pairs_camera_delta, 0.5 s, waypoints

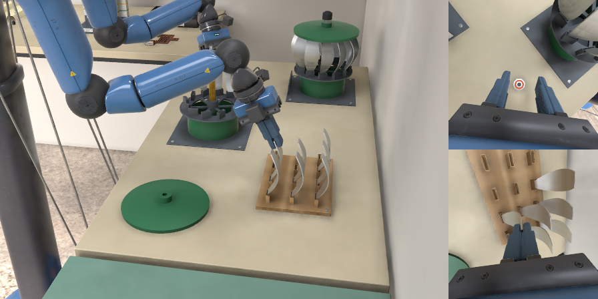R 118 -20 1273, 45 81 37, 87 -32 -37, 5. L -5 -250 1738, 27 96 5, -85 27 -45, 46. Base. Camera 750, -1 -87 -50

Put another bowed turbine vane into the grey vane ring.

R: position x=+1 y=-10 z=-6 grip=-5 | L: position x=+0 y=+0 z=+0
